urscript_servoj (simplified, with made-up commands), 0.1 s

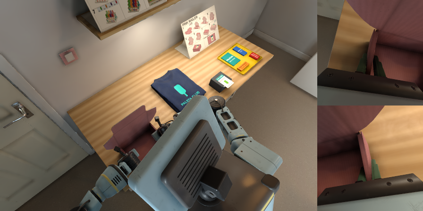R joints 103 34 -94 112 47 -79 84, 527 -120 25, 46 0 -89, 0 -100 -1, 9. L joints 109 34 -99 114 48 -76 87, 527 116 38, 48 -2 -87, 0 -100 2, 19. Torso joints 394. Base. Camera 162 177 1090, 41 -36 -84, -66 -75 0
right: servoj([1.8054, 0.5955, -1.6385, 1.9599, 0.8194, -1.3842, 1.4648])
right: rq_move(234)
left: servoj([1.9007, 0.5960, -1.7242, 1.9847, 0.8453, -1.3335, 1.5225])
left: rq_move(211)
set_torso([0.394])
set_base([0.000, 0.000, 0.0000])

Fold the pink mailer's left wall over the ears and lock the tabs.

right: servoj([1.7965, 0.5960, -1.6499, 1.9631, 0.7765, -1.3825, 1.4873])
right: rq_move(255)
left: servoj([1.8793, 0.5867, -1.7456, 1.9502, 0.8365, -1.3177, 1.5057])
left: rq_move(234)
set_torso([0.393])
set_base([0.000, 0.000, -0.0001])
